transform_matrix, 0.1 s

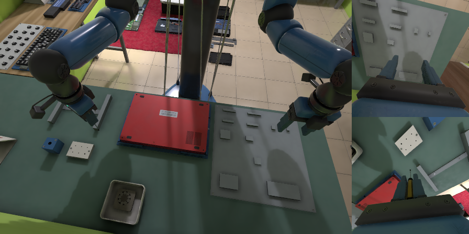R 534 -296 117, -1 1 -100, -46 -89 0, 18. L 473 337 136, 0 1 -100, 0 100 1, 63. Base. Camera 789 14 633, -51 -7 -86, -16 99 2
right matrix: 0.886 -0.464 -0.005 0.534 -0.464 -0.886 0.007 -0.296 -0.008 -0.004 -1.000 0.117; gripper: 0.018
left matrix: -1.000 0.002 0.004 0.473 0.002 1.000 0.005 0.337 -0.004 0.005 -1.000 0.136; gripper: 0.063
base: 0.000 0.000 0.000

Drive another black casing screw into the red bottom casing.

right matrix: 0.815 -0.580 -0.001 0.566 -0.580 -0.815 -0.001 -0.334 0.000 0.001 -1.000 0.114; gripper: 0.000
